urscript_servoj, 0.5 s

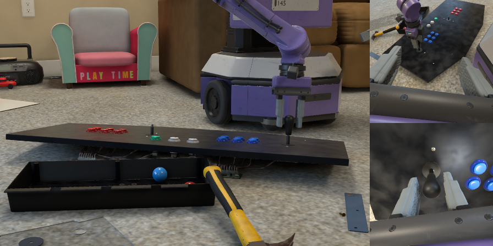R joints 95 50 51 98 61 65 61, 501 -290 109, 10 -9 -99, -44 -90 4, 41. L joints 132 36 19 115 58 -56 36, 429 64 340, -7 -94 -32, -93 18 -33, 94. Torso joints 95. Camera 1527 -1069 389, -89 41 -22, 42 91 -1
servoj([1.6632, 0.8665, 0.8840, 1.7127, 1.0713, 1.1271, 1.0723]) # right
rq_move(145) # right
servoj([2.3034, 0.6353, 0.3331, 2.0022, 1.0062, -0.9806, 0.6241]) # left
rq_move(0) # left
set_torso([0.095])

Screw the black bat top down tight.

servoj([1.7755, 0.7948, 0.7253, 1.7115, 1.1936, 1.0202, -0.1898]) # right
